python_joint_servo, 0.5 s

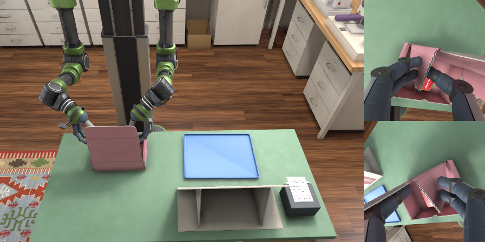R joints 2 -1 111 59 -73 112, 549 -66 1047, 33 34 -88, -36 -82 -45, 41, tips 0 -30 146, 12 28 147, -12 28 147. L joints -3 -2 115 48 -74 109, 540 127 1037, 38 -23 -90, 28 -90 34, 0, tips 0 3 143, 12 -11 146, -12 -16 145. Torso joints 750. Base. Camera 1308 270 1971, -68 4 -74, 4 100 1
right.servo_j([0.038, -0.014, 1.944, 1.024, -1.267, 1.960])
right.gripper.move(0.041)
right.move_thumb(0.000, -0.030, 0.146)
right.move_index(0.012, 0.028, 0.147)
right.move_middle(-0.012, 0.028, 0.147)
left.servo_j([-0.044, -0.038, 2.013, 0.836, -1.297, 1.907])
left.gripper.move(0.000)
left.move_thumb(0.000, 0.003, 0.143)
left.move_index(0.012, -0.011, 0.146)
left.move_middle(-0.012, -0.016, 0.145)
torso.move(0.750)
base.move(0.000, 0.000, 0.000)

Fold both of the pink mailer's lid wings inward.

right.servo_j([0.040, -0.257, 2.013, 1.227, -1.044, 1.480])
right.gripper.move(0.038)
right.move_middle(-0.012, 0.024, 0.146)
left.servo_j([-0.046, -0.289, 2.058, 1.038, -0.994, 1.430])
left.move_thumb(0.000, -0.008, 0.138)
left.move_index(0.012, 0.000, 0.141)
left.move_middle(-0.012, -0.008, 0.143)
